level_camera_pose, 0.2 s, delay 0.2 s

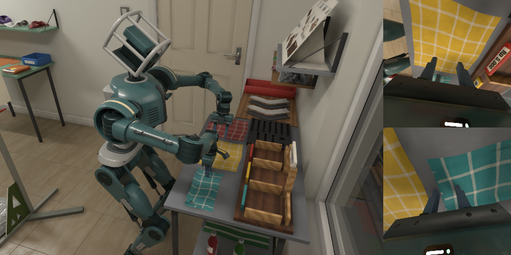R 99 855 977, 1 100 0, -30 0 -95, 38. L 166 754 1157, -5 99 -15, 96 0 -29, 48. Base. Camera 1629, 1 52 85, 100 -2 0
R525714494501600500470500405038 L541689539495599485596500471048 B500500500

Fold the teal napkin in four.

R524714493501600501470501405015
